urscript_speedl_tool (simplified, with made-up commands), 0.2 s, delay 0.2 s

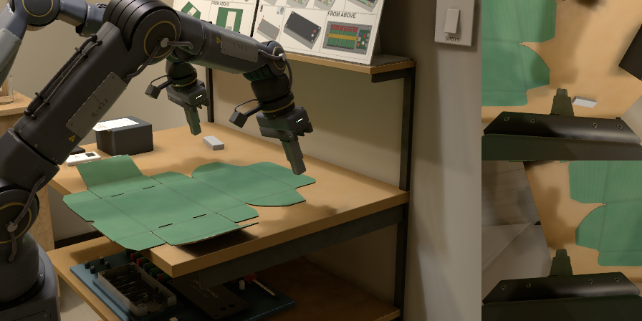R 102 416 1269, 30 95 5, -53 12 84, 0. L -121 418 1591, 15 95 26, -59 -12 79, 0. Base. Camera 1287, -1 30 95, 100 3 0

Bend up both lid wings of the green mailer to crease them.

right: speedl(in_tool([0.016, 0.019, 0.071, 0.00, 0.00, 0.00]), a=5)
right: rq_move(255)
left: speedl(in_tool([0.017, -0.016, 0.067, -0.02, 0.00, 0.00]), a=5)
left: rq_move(254)
set_base([0.000, 0.000, 0.00])
